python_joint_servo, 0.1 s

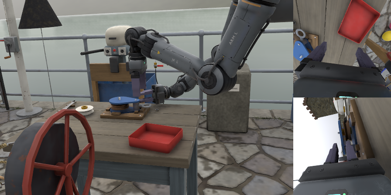R joints 10 12 23 42 -69 21 -118, 532 -267 71, 80 60 0, 0 0 -100, 27. L joints 18 -6 -32 95 11 -114 22, 464 14 195, 0 0 -100, 0 100 0, 94. Torso joints 613. Base. Camera 196 1067 507, 21 -93 -30, -98 -21 -6
right.servo_j([0.180, 0.218, 0.403, 0.727, -1.212, 0.362, -2.059])
right.gripper.move(0.027)
left.servo_j([0.321, -0.111, -0.558, 1.656, 0.191, -1.992, 0.388])
left.gripper.move(0.094)
torso.move(0.613)
base.move(0.000, 0.000, 0.000)

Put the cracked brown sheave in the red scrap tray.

right.servo_j([0.210, 0.215, 0.366, 0.698, -1.181, 0.378, -2.058])
left.servo_j([0.322, -0.112, -0.558, 1.655, 0.191, -1.992, 0.388])
